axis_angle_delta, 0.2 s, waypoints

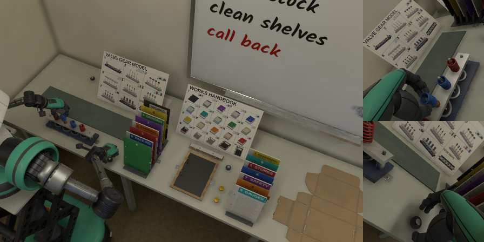R 371 -225 38, 0 0 -100, 100 3 0, 47, tips 15 16 125, 24 78 126, 7 78 126, -10 41 66, -21 39 60. L 428 102 128, 1 -2 -100, -88 47 -2, 21, tips 15 -29 124, 23 -65 126, 6 -65 125, -10 -42 56, -22 -41 52. Base. Camera -273 -937 1576, 54 25 -80, 46 -89 3

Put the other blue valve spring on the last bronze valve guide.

right position: 0.0 0.0 0.0; gripper: 4.7; thumb: 0.0 0.0 0.0; index: 0.0 0.0 0.0; middle: 0.0 0.0 0.0; little: 0.0 0.0 0.0
left position: 0.0 0.0 -0.5; gripper: 0.6; thumb: 0.2 -0.9 -0.2; index: -0.1 0.5 -0.1; middle: 0.0 0.3 -0.1; ring: 0.0 0.0 0.0; little: 0.0 -0.1 -0.1
base: 0.0 0.0 0.0
